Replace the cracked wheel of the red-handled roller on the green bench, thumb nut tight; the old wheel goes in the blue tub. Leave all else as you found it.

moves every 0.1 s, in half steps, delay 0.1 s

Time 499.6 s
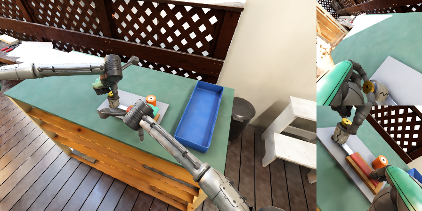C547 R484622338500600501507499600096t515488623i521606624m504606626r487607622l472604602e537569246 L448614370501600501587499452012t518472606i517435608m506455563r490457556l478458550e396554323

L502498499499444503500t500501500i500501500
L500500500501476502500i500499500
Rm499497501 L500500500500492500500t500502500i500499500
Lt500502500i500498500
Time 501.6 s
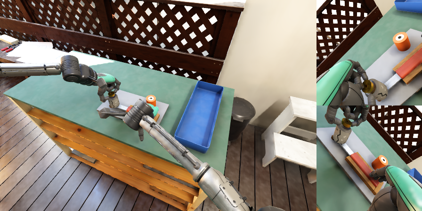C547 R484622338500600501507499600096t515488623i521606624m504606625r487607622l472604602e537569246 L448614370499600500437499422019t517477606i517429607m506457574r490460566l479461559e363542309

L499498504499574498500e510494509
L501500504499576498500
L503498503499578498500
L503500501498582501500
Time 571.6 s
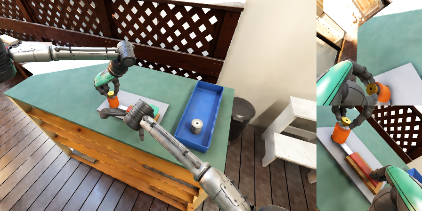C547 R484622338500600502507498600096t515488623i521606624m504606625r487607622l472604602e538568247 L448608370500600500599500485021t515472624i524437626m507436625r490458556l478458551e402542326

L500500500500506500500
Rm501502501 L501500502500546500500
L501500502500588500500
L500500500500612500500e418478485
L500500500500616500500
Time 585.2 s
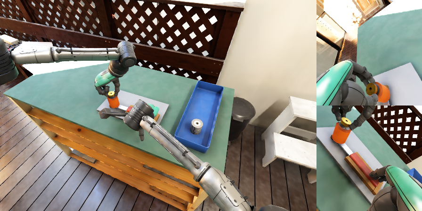C547 R484622338500600502507498600096t515488623i521606624m504606625r487607622l472604602e538568247 L448609370500600500599500486021t515472624i524436626m507435626r490459565l479461559e402544326

Li499508497r500500497
L500500500500520500500t501486496i499509497m500508497r500500497l501499497
L501500502500564500500r500500497
L501500502500600500500r500500497l500500498e428478490
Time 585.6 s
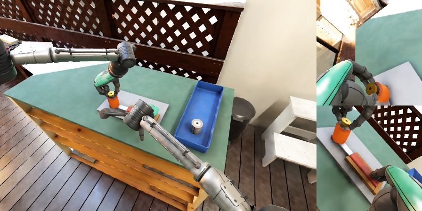C547 R484622338500600502507498600096t515488623i521606624m504606625r487607622l472604602e538568247 L448609371500600500594500467020t515471624i524437625m507435625r490459561l479460555e399543325

L500500500500614500500r500500497l500500498
L500500500500616500500
L500500500498616501500r500499497l500499498
L502502499497616499500
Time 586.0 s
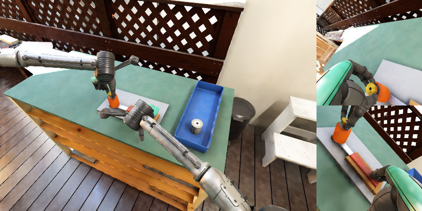C547 R484622338500600502507498600096t515488623i521606624m504606625r487607622l472604602e538568247 L448609371499600500539500408020t515471624i525437625m507436625r490459558l479460553e380539320

L501502497499616498500e411488453
L499502498499612498500r499499499l500499499
L499502498499604498500
L500502500497596499500
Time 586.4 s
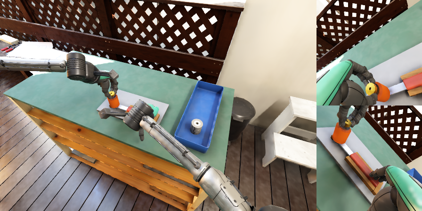C547 R484622338500600502507498600096t515488623i521606624m504606625r487607622l472604602e538568247 L448609370499600500462500408020t515471624i525437625m507435625r490458557l478459552e365538311

L500502500497588499500r500499499l500499499
L500502500499580498500
Rm501498500 L500502500499576498500
L500502500500576500500
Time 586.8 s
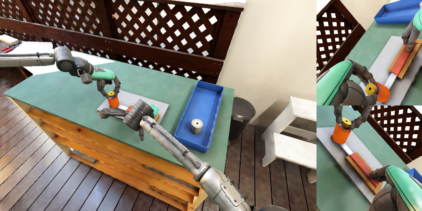C547 R484622338500600502507498600096t515488623i521606624m504606625r487607622l472604602e538568247 L448609370500600500417500444020t515471624i524438625m507436625r490457556l478458551e363538309

L500502500498576501500
L500502500498578501500
Rm500498501 L500502500500592500500
L500502500499608498500
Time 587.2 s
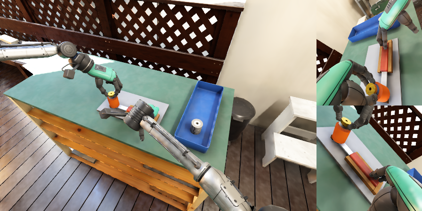C547 R485623338500600502507498600096t515488623i521606624m504607625r487607622l472604602e538568247 L448609370499600500400499499020t515472624i525438625m507436625r490457556l478458551e370540314

L500502500497616499500
Rm500498502 L501502502498618501500e612516547
L501502502498618501500
L500502500498618501500e630506530
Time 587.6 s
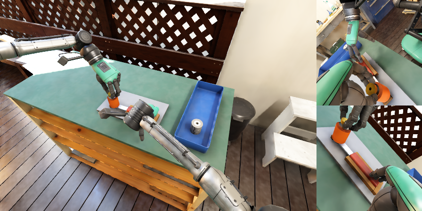C547 R484622338500600502507498600096t515488623i521606624m504607626r487607622l472604602e538568247 L448609370501600500432500573020t515472624i525438625m507436625r490457556l478458551e391543323

Rm501498501 L500502500501616502500
L501500502501614502500t501487497i498507499m499505499
L501500502499588503500t500495499i499503499m500502499e585496501
L501500502499552504500t499500500i500500499m500499500
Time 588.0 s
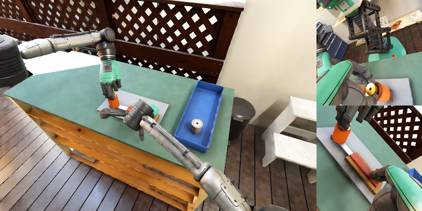C547 R485622338500600502507498600096t515488623i521606624m504606626r487607622l472604602e538568247 L448609370501600499500501600021t517473624i524437626m506437625r490457556l478458551e412544326

L501502502501524504500t499501500i500499500
Rm500498500 Lt499501500i500498500m500498500
L499500503t499502500i500498500m500497500
Lt499504500i500495500m500495500
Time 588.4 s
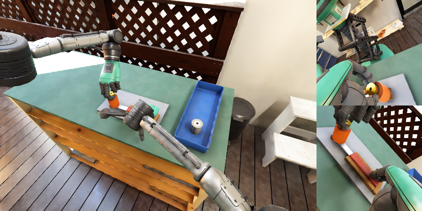C547 R485622338500600502507498600096t515488623i521606624m504606625r487607622l472604602e538568247 L448609370500600500511500599025t516475624i524435625m507434625r490457556l478458551e415543326

Lt499505500i500493500m500494500r500503503l500501501
Lt500503500r500502506l501502505
Lt500501500r500501505l500502504
L500500500500484500500r500500503l501502506
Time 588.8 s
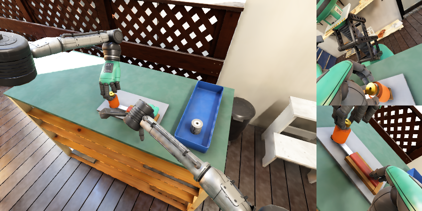C547 R485622338500600502507498600096t515488623i521606624m504607625r487607622l472604602e538568247 L448609370500600500511500599035t515479624i524428625m507428625r490460561l478460555e415543326

L500502500500440500500i499500500r500500502
L498502501502402499500r500500502l501500504
L498500501502386499500r500500502l500500502e385494492
L498498501502384499500r500500502
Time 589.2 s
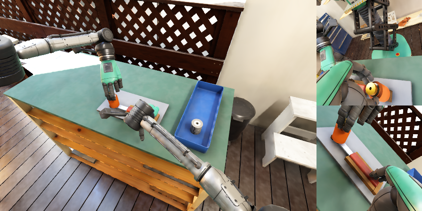C547 R484622338500600502507498600096t515488623i521606624m504606625r487607622l472604602e538568247 L448610370499600501455499589036t515479624i523428625m507428625r490460563l479461559e400543325

Rm500498501 L499498498499382498500r500500502
L499500498499382498500r500500502e377486459
L500500500501382497500
L500500500501386497500
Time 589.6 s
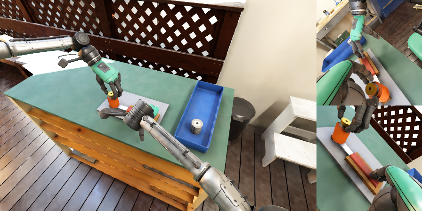C547 R484622338500600502507498600096t515488623i521606624m504607625r487607622l472604602e537568247 L448609370499600500404499526036t515479624i523428625m507428625r490460566l478461559e376540318

L499500498502400499500
L502498499502410499500
Rm501497502 L503500501502418499500
L502500499501422497500
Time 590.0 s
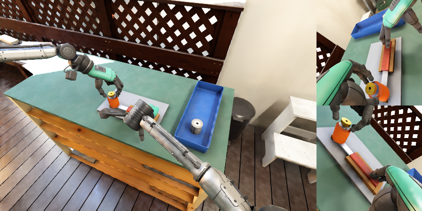C547 R484622338500600502507498600096t515488623i521606624m504607625r487607622l472604602e537568247 L448609370499600500408499461036t515479624i523428625m507428625r490460566l478461559e365538310

L502500499501424497500
L503500501500422500500
L501500502500420500500
Rm500497500 L501498504502416499500
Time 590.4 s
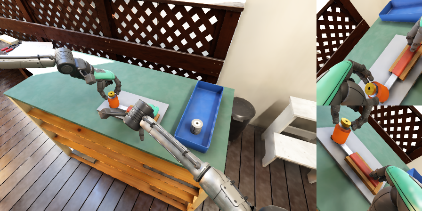C547 R485622338500600502507498600096t515488623i521606624m504606626r487607622l472604602e538568247 L448609370500600499442499419036t515479624i523428625m507428625r490460566l478461559e363538309

L501498504502408499500
L501500504501394502500
L501500504501386502500e576510547
L501500504501382502500
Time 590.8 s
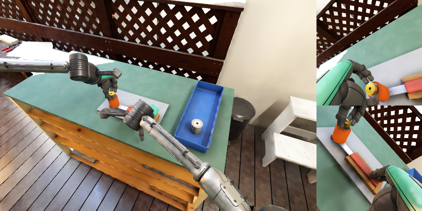C547 R484622338500600502507498600096t515488623i521606624m504606625r487607622l472604602e537568247 L448609370501600500510500401036t515479624i523428625m507428625r490460566l478461559e373540316

L501500502501382502500e597506544
L500502500501382502500
L498500501499382503500e600510530
L500502500499382503500t500499500i500501500
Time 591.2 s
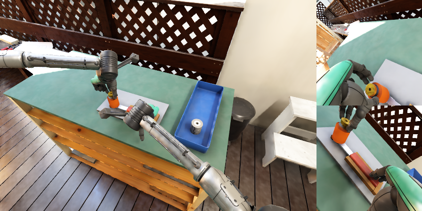C547 R484622338500600502507498600096t515488623i521606624m504606625r487607622l472604602e537568247 L448609371501600501581500441036t515479624i523428625m507428625r490460566l478461559e392542324

L502498499499406503500t500495500i500505500m500504500
L501500497498442501500t500495500
L497500499498472501500t500495500i500505500m500504500
Lt500495500i500505500m500504500
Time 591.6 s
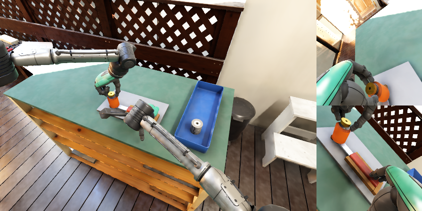C547 R485622338500600502507498600096t515488623i521606624m504606625r487607622l472604602e538568247 L448609370500600501599500485026t515474624i523433625m507432625r490460566l478461559e402545325

Lt500496500i500505500m500504500
Lt499500500i500503500m500504500
Rm500498502 Lt500497499i500502499m500501500
Lt500491498i499504499m500503499r500500499l501500499
Lt501485496i499507498m499505498r500500497l501500497
Lt501484496i499508498
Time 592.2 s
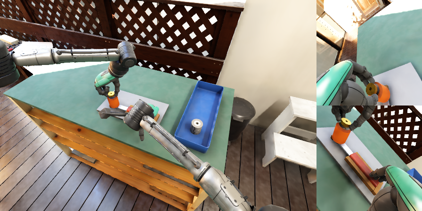C547 R484622338500600502507498600096t515488623i521606624m504606626r487607622l472604602e538568247 L448609370500600500599500486022t516472625i524436626m507435625r490460565l479461559e402545326

L501502502500530500500i499509498m500507498r500500497l501500497
Rm501498500 L501502502500574500500r500500497l501499497e449480495
L500500500500604500500
L500500500497614499500r500500497l500500498
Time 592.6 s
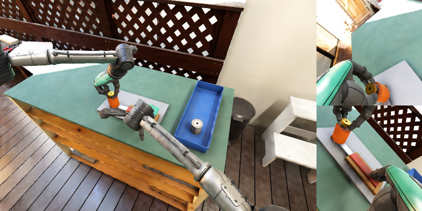C547 R485622338500600502507498600096t515488623i521606624m504606626r487607622l472604602e538568247 L448609370500600500589500454020t516471624i524437626m506435625r490460561l479461555e394542324

L500502500497616499500l500500498
L500502500500618500500i499508497r500499497l500500498e404482464
L500502500500618500500
L500502500499616498500
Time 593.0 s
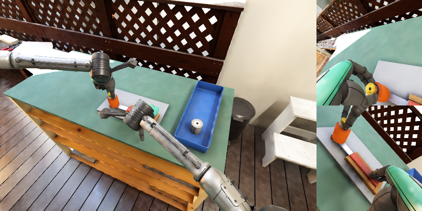C547 R485622338500600502507498600096t515488623i521606624m504607625r487607622l472604602e538568247 L448609370499600500525500403020t516471625i524437626m507435625r490459558l479460553e375539317

Rm500497501 L500502500499610498500t500485496r500499498l500499499
L500502500499602498500
L500502500497594499500
L500502500497584499500m499506497r499498499l500499499
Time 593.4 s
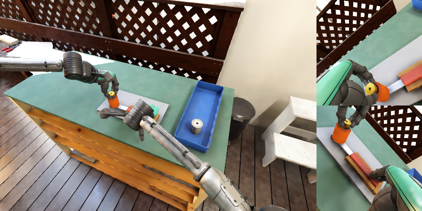C547 R484622338500600502507498600096t515488623i521606624m504606625r487607622l472604602e538568247 L448609370499600500451499413020t515471625i524437625m507435625r490458556l479459551e364538310

L498502501499578498500
L499502503499576498500
L499502503500576500500
L501502502500578500500e526500520
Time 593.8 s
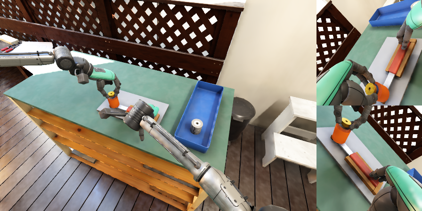C547 R484622338500600502507498600096t515488623i521606624m504607625r487607622l472604602e538568247 L448609370500600500412499452020t516471625i524438625m505435625r490457556l478459551e364538310

L501504502500582500500
L501502502498594501500
L500502500498608501500
L501502502497618499500
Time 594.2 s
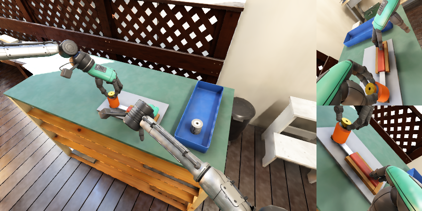C547 R484622338500600502507498600096t515488623i521606624m504607625r487607622l472604602e538568247 L448609370499600501401499512020t516471625i524437625m505435624r490457556l478459551e375540317

L503502501497620499500e616514545
L502502499498618501500
L502502499499618503500
L502502499499618503500
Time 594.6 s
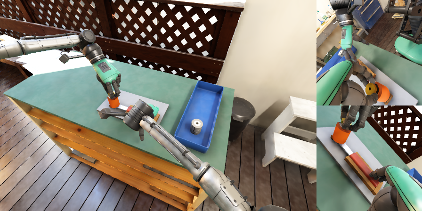C547 R484622338500600502507498600096t515488623i521606624m504606625r487607622l472604602e538568247 L448609370501600501442500582020t516471625i524438625m505435624r490457556l478459551e398543325

L502500499499612503500t499489497i499505499m501504499e616500509
L502500499499582503500t500496499i500502500m500501500
L502500499499548504500t500501500i500499500m500499500
L501502497499520504500t499501500m499499500
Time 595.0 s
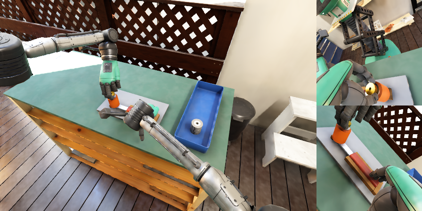C547 R485622338500600502507498600096t515488623i521606624m504606625r487607622l472604602e538568247 L448609370502600500505499600021t517472625i525437626m506435625r490457556l478459551e414543326

Lt499501500i500498500m500498500
L500500500499502503500t499501500i500498500m500497500
Lt499505500i500493500m500494500r500501501l500501501
Lt498506499i499493500m500495500r500501502
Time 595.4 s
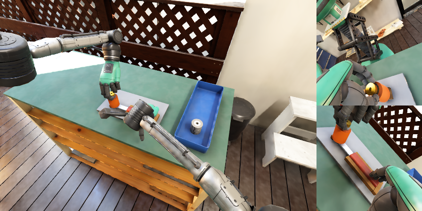C547 R485622338500600502507498600096t515488623i521606624m504606625r487607622l472604602e538568247 L448610370500600500511500599026t517475625i525434625m505433625r490457556l478459551e415543326

L500500500t498504499r500502506l500501504
Lt499501500m501499501r500501504l501501504
L500500500500492500500r500501506l501501506
L500500500500454500500r500501505
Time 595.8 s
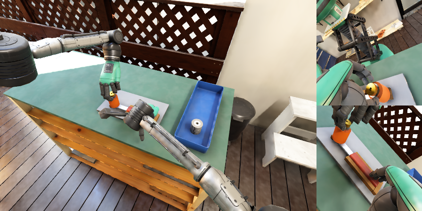C547 R485622338500600502507498600096t515488623i521606624m504606625r487607622l472604602e538568247 L448609370500600500511500599036t515479624i524428625m506428625r490459561l478460555e415543326

L498502501500412500500l501500504
L498500501502388499500l500500502e388496496
L498498501502382499500r500500501
L500498500500382500500
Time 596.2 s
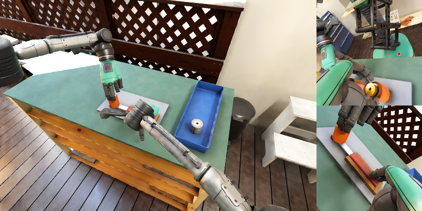C547 R484622338500600502507498600096t515488623i521606624m504606625r487607622l472604602e538568247 L448610370499600501451499587036t515479625i524428625m506428626r490460565l479461559e396543325

L500498500499382498500e376484464
L500498500501382497500
L500498500501384497500
L502498499501394497500
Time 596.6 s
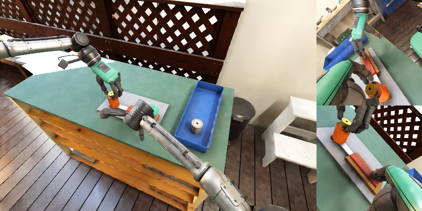C547 R484622338500600502507498600096t515488623i521606624m504606625r487607622l472604602e538568247 L448610370499600500403499523036t515479625i524428625m506428626r490460566l478461559e373540316

L502498499501406497500
L502498499502416499500
L502498499502422499500
L503498501502424499500
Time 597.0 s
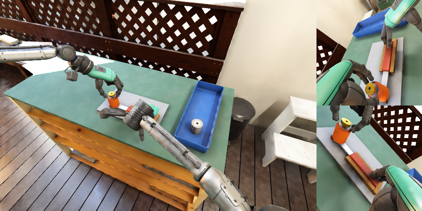C547 R484622338500600502507498600096t515488623i521606624m504606625r487607622l472604602e538568247 L448609370499600500409499458036t515479625i524428625m506428626r490460566l478461559e364538310

L500500500500424500500
L501500502500420500500e503494503
L501500504502416499500
L502498506502410499500
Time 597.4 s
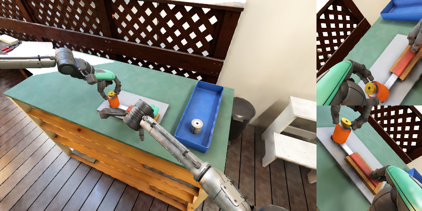C547 R485622338500600502507498600096t515488623i521606624m504606625r487607622l472604602e538568247 L448610370499600499445499417036t515479625i524428625m506428626r490460566l478461559e364538310

L501500504502398499500
L501500502503388501500
Rm501498501 L501500502501384502500
L501500502501382502500
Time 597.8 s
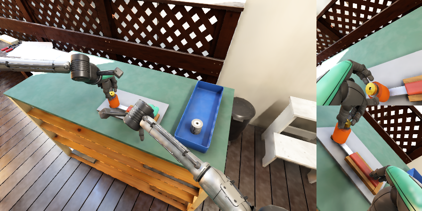C547 R484622338500600502507498600096t515488623i521606624m504606625r487607622l472604602e538568247 L448609370501600500514500401036t515479625i524428625m506428626r490460566l478461559e376540318

L501500502501382502500e601510540
L500502500499382503500
L501500502498382501500
L499502498498396501500t500494500i500505500m500505500e581518513
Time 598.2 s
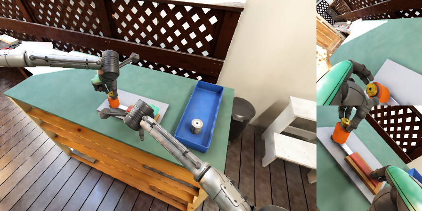C547 R485622338500600502507498600096t515488623i521606624m504606625r487607622l472604602e538568247 L448609371501600501583500445036t515479625i524428625m506428626r490460566l478461559e395543325

Rm500498501 L499500498498430501500m500506500
L500500500498464501500t500494500i500505500m500506500
Lt500494500i500505500m500506500
Rm500498500 Li500505500m500506500
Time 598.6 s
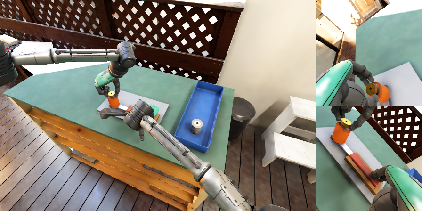C547 R485622338500600502507498600096t515488623i521606624m504606625r487607622l472604602e537568247 L448609370500600500599500486024t515473625i524433625m506434626r490460566l478461559e402545325

L500500500t500500499i500506500m500501500
Lt500494498i500502499m500503498
Lt501488497i499504498m500506497r500500498l501500498
Rm500498501 Lt501487497r500500497
Ll501499497
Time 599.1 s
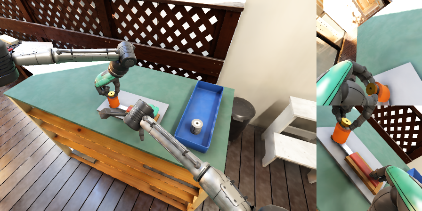C547 R485623338500600502507498600096t515488623i521606624m504606625r487607622l472604602e537568247 L448609370500600500599500486021t515472624i524436625m507436626r490460565l479461558e402545325

L501500502500516500500t501489497r500500497
L501500502500560500500r500500497l501500498
Rm500498502 L500500500500598500500i499505499l500500498
L500500500500614500500t500489497m499507497r500500497l500500498e414476484
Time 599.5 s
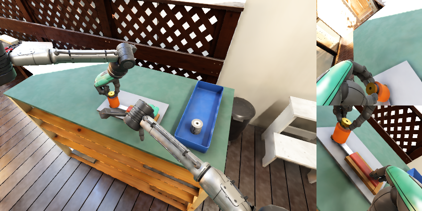C547 R485623338500600502507498600096t515488623i521606624m504607625r487607622l472604602e537568247 L448609371500600500591500459021t516471624i524435625m507435626r490460561l479460555e395543324

L500500500500616500500t499487496i499506498l500500498
Rm500497501 L502500499500616500500t499486496i499507498m500508497r500499497l500499498
L502500499498616501500l500499498
L502500499497616499500r500499498l500499498
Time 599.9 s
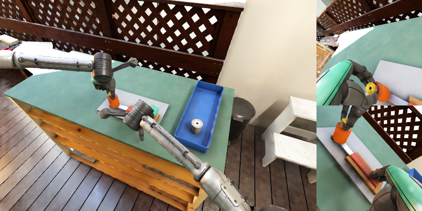C547 R484622338500600502507498600096t515488623i521606624m504606626r487607622l472604602e538568247 L448609370500600500531500405020t516471624i524435625m506436625r490459558l479459553e376540318

L502500499499612498500r500499498
L501500497499604498500
Rm501498501 L501502497497598499500
Rm501498500 L502502499499588498500r499498499
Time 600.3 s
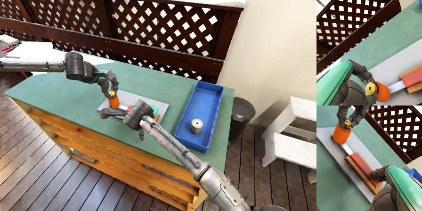C547 R484622338500600502507498600096t515488623i521606624m503606626r487607622l472604602e538568247 L448609370499600500456499410020t515471624i524436625m506435626r490458556l478459551e364539310

L500502500499580498500e492492494
L500502500500576500500
Rm501498501 L500502500500576500500
L502502499500578500500
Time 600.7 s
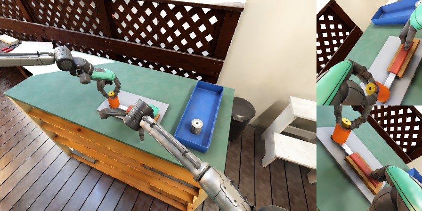C547 R485623338500600502507498600096t515488623i521606624m504606625r487607622l472604602e538568247 L448609370499600500414499449020t515471624i524436625m507436625r489457556l478459551e364538310

L502502499497580499500
L502502499497590499500
L502502499497606499500
L502502499500616500500e591514546
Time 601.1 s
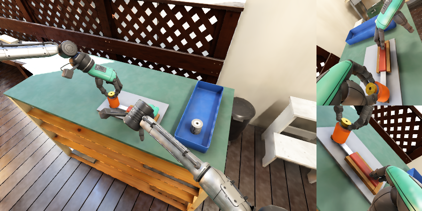C547 R485622338500600502507498600096t515488623i521606624m504607625r487607622l472604602e538568247 L448609370500600500400500507020t515471624i523436625m507436625r489457556l478459551e374541316

L502502499500618500500
L500500500498618501500
L500502500498618501500e630510532
L500500500499618503500
